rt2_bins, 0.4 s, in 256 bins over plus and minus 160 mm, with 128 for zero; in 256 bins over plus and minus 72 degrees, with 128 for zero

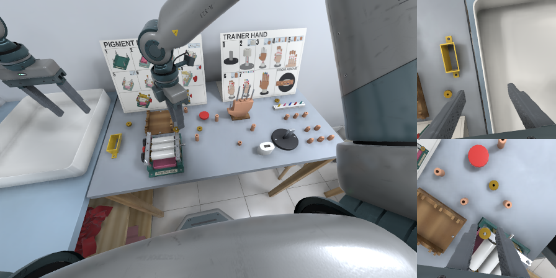R 493 34 110, 0 0 -100, -90 -44 0, 35. L 582 399 147, 1 0 -100, 2 100 0, 80. Camera 126 -11 500, 56 -11 -82, -19 -98 0

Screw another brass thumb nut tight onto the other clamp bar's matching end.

0 132 119 128 128 128 182 176 128 128 128 128 128 128 96
